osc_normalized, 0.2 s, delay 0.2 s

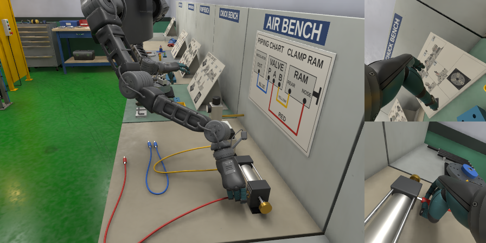R 664 -477 881, 23 11 -97, 43 -90 0, 2, tips 18 34 106, 19 56 108, 7 45 63, -10 43 56. L 170 260 1023, 25 65 -71, -75 -34 -57, 96, tips 15 12 123, 21 -106 124, 4 -106 125, -13 -107 122. Base. Camera 710 -1111 1445, -32 84 -44, 93 36 1

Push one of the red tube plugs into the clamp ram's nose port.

[0.009, 0.006, -0.003, 0.000, 0.000, 0.000, 1.00, 0.000, 0.000, 0.000, 0.000, 0.000, 0.000, 0.000, 0.000, 0.000, 0.000, 0.000, 0.000, 0.000, 0.000, 0.000, 0.000, 0.000, 0.000, -1.00, 0.000, 0.000, 0.000, 0.000, 0.000, 0.000, 0.000, 0.000, 0.000, 0.000, 0.000, 0.000, 0.000, 0.000, 0.000]
